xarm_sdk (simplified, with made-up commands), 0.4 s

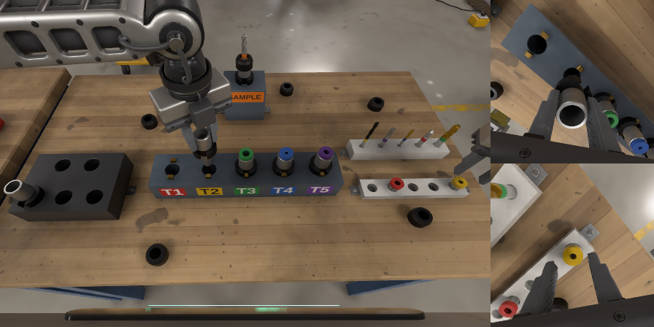R 371 -489 73, 0 0 -100, -48 -88 0, 38. L 390 80 166, 0 0 -100, 52 -86 0, 32. Base. Head 0 57. Camera 110 0 518, 54 0 -84, 0 -100 0
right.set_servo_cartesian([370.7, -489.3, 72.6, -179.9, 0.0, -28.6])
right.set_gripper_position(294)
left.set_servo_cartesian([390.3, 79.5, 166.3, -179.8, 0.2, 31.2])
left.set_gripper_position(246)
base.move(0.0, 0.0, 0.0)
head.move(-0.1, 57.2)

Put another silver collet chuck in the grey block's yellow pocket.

right.set_servo_cartesian([370.6, -488.6, 69.6, -180.0, -0.1, -28.6])
left.set_servo_cartesian([390.2, 79.7, 162.4, -179.8, 0.2, 31.2])
left.set_gripper_position(166)
base.move(-0.2, 0.0, 0.0)
head.move(0.0, 57.1)
